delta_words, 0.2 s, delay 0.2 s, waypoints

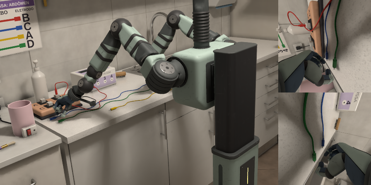R 71 583 1882, 54 68 49, -67 1 74, 12, tips 14 22 91, 15 57 91, 5 36 62, -9 33 55. L -415 585 1439, -51 73 -44, 64 -1 -77, 12, tips 14 -22 90, 14 -57 92, 6 -36 62, -8 -34 55. Base. Camera 614, -3 33 94, 100 8 0

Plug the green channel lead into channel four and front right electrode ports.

R down 3 tipaway 0 open 1t501498500i500500500m500500499r500500499 L left 1 down 2 tipaway 0 close 1t500500500i500500500m500500500r500500500 B500500501
